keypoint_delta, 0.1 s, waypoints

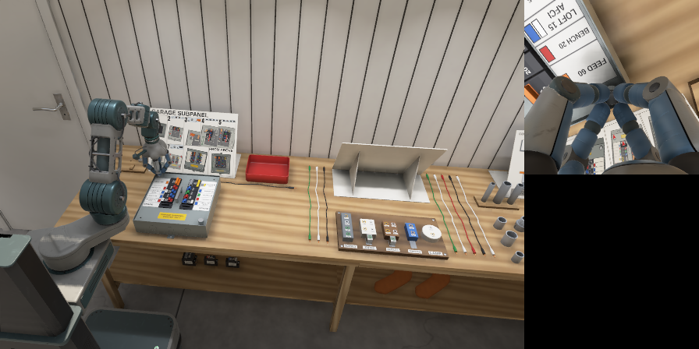R -446 1040 1247, 0 100 0, -20 0 98, 13, tips 0 -16 157, 16 0 157, 0 16 157, -16 0 157. Base. Camera 1939, 1 65 76, 100 -1 0

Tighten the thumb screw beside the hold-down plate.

R500501500519499520481499481t500500500i500500500m500500500r500500500 B500500500
